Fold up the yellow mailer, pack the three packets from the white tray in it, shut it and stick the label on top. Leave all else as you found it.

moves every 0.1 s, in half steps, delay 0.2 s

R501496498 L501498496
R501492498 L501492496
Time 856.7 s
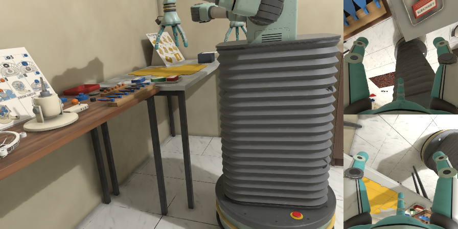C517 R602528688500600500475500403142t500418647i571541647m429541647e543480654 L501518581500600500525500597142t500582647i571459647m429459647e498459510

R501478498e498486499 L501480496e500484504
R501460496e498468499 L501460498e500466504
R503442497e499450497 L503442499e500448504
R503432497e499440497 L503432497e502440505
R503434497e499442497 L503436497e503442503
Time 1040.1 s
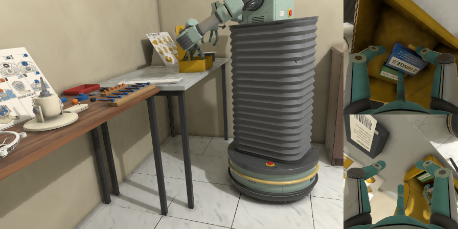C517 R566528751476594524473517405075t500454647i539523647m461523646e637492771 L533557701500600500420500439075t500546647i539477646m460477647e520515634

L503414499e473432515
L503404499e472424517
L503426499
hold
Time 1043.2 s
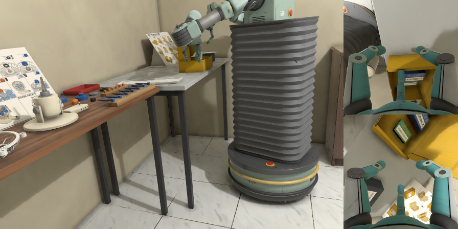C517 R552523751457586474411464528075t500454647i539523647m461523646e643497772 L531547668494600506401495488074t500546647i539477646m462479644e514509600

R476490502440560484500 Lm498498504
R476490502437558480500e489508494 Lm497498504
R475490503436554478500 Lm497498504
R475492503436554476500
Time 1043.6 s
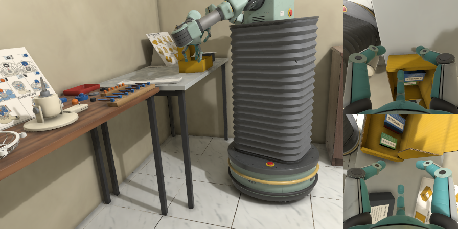C517 R548522751453579461426488566075t500454647i539523647m461523646e642497772 L530547668494600506401495488074t500546647i539477646m462478645e514509600

R475492503435552473500 Lm496497504
R476492502436550471500 Lm496497504
R476492502435548469500
R476492502434544464500 Lm496497504
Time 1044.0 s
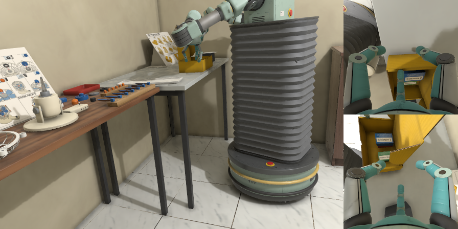C517 R544520752450569448449525582075t500454647i539523647m461523646e640497771 L530547668495600507401495488074t500546647i539477646m462478646e514509600

R473492503435542462500
R473490503434542460500 Lm495497503
R473492503434540460500
R476492502433538457500
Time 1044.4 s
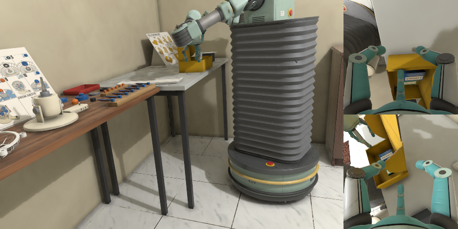C517 R539519752449558437479563575075t500454647i539523647m461523646e636496770 L530547668495600507401496488074t500546647i539477646m462478647e514509600

R476492502434532455500e452506475 Lm494497503
R475492503435530452500e441514465
R474492501436526450500e432516455
R474494501434526449500e430512454
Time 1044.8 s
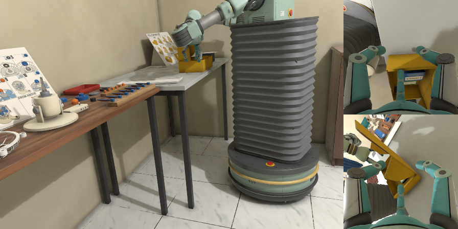C517 R535517752448545427511588547075t500454647i539523647m461523646e630497766 L530547668495600507401496488074t500546647i539477646m462478647e514509600

R477494500438524451500e436506454
R485496499453518465500 Lm493496502
hold
R499498497
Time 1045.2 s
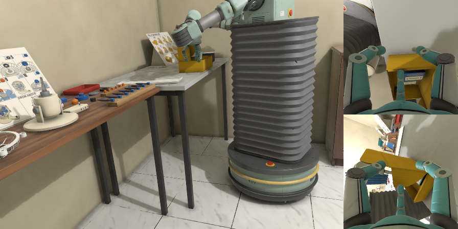C517 R531516752449532421540591512075t500454647i539523647m461523646e620499760 L530547668495600507401496488075t500546647i539477646m461477647e514509600

hold
hold
R488496476507494509500
R475492454514490520500
R463482441524482537500
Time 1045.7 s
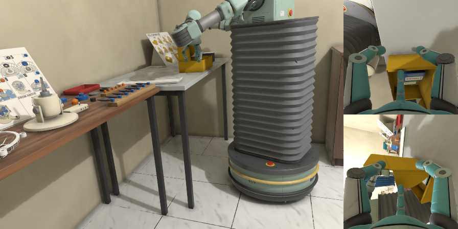C517 R531516752448531420542590507075t500454647i539523647m461523646e619499759 L530547667495600507401496488075t500546647i539477646m461477646e514509600

R459472444534478551500 Lm493496503
R466464455542476565500
R477462464546474571500
R497466473547472574500
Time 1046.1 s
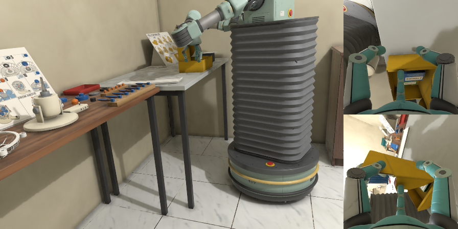C517 R525513744450531419521595524076t500454647i539523647m460524646e615500756 L530547667495600507401496488075t500546647i539477646m461477646e514509600

R513470482546472575500 Lm492496503
R525476486546472575500m505499501
R528478487546472575500m508499500
R531482486548472576500t500498500m510499500 Lm491496503
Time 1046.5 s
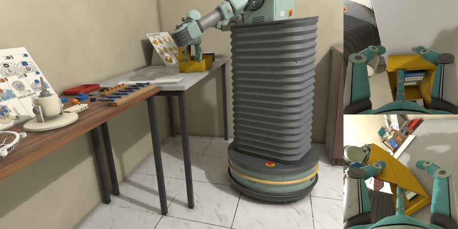C517 R525508740450531420477585547078t500455647i539523647m454523647e616503755 L530547667495600507401496488074t500546647i539477646m462478646e514509600

R530484484548472576500m513499499
R532492484548472576500t500496500m515500499
R530500484547472574500m517502499 Lm491495503
R526520488537478559500t500495500m519503499
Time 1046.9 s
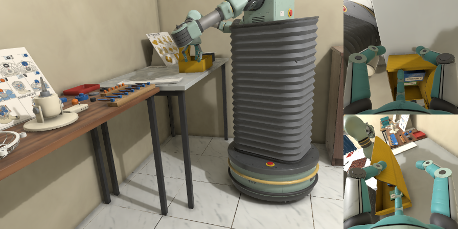C517 R529506737449531420439554559079t500457647i539523647m450518647e620509755 L530547667495600507401496488075t500546647i539477646m461478646e514509600

R518540492524486539500t500494500m520504499 Lm491495503
R504562500502498505500m517506499 Lm491495503
R493572506484508475500t500495500m513508499e494518483
R481580512471516453500m506512500
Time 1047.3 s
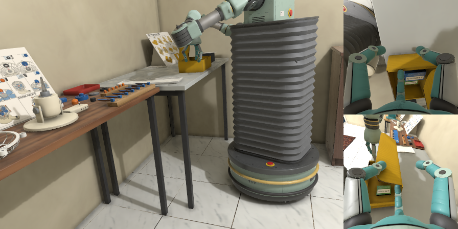C517 R533509735449531420422521558071t500455646i539523647m463514646e623516753 L530547667495600507401495488075t500546647i539477646m461478646e514509600

R475578514466520444500m500513501
R481558512476516457500m497512501
R489534506486510475500t500502500m494511501
R496516500m494510501 Lm490495503
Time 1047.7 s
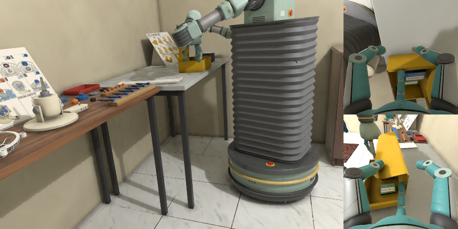C517 R531521737449530419434547559072t500450646i539523647m472521645e620516751 L530547667495600507401495488075t500546647i539477646m461478646e514509600

Rt500505500m495509501
Rt500504500i495497499m503495500 Lm490494503
R499500497t500509500i489493498m511487498
R504474495503498503500t500515498i482489495m519483495
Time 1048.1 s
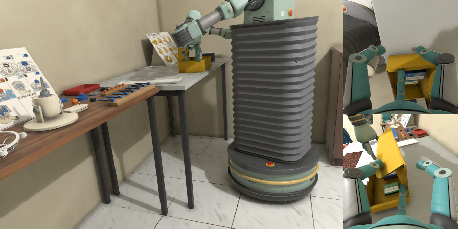C517 R530523737449530419439554559078t500450646i539523647m464528646e620516751 L530547667495600507401495488075t500546647i539477646m461478646e514509600

R508442495i487492496m517489495
R504420500494506487500t500512499i492496499m511494498
R498418510481514467500i498498501m504499501
R503438531476514463500t500504500i500497501m500501502
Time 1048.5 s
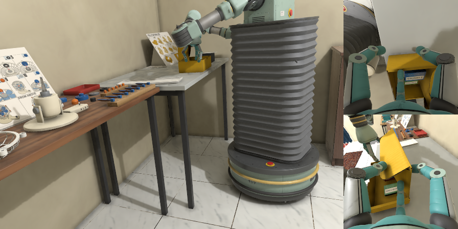C517 R530518737449531419438552559045t500460645i524515643m479511642e621514753 L530547667495600507401496488075t500546647i539477646m461477646e514509600

R516466553479512471500t500502500i500498501m500501502 Lm489494503
R529488571486508480500t500492501i513507502m485509502
R532496572490506486500t500498501i508505502m489507502
R526498555494504489500t500491501i513508501m484509501
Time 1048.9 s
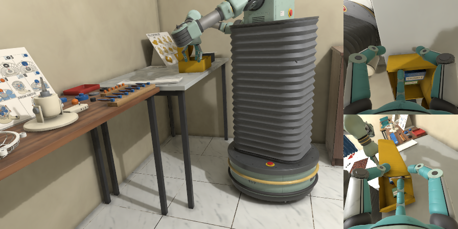C517 R531509742449531420454569556041t500466646i524513645m479512645e622506758 L530547667495600507401496488075t500546647i539477646m461477647e514509600

R515498529t500493500i509506500
Ri507504500m493504500 Lm489494502
hold
hold
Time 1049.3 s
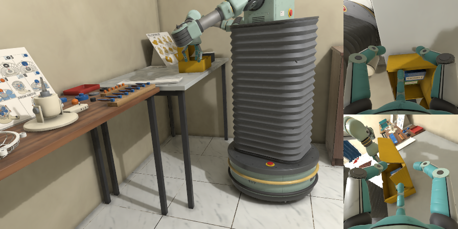C517 R535509751449531420459573554071t500456647i537522646m463521646e623503760 L530547667495600507401496488075t500546647i539477646m461477647e514509600

hold
L499502485
L489486472
L462472464497502497500
